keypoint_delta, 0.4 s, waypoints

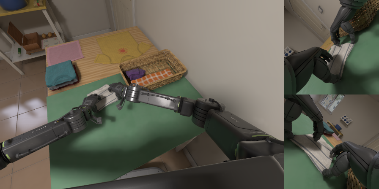R -153 589 413, -25 94 23, -69 -34 64, 49, tips 13 8 105, 18 70 105, 3 70 105, -11 71 102, -23 72 92. L -234 590 346, 1 94 33, -4 33 -94, 50, tips 13 -8 104, 18 -71 105, 3 -71 105, -11 -71 103, -23 -73 92. Base. Head -8 55. Camera 1413, 0 82 57, 100 0 0

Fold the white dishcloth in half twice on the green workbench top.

R503506494484490523523504498t500513500i500489500m500488500r500488500l500488500 L500503500499501495500498504t501505501m500500500r500500500l500500500
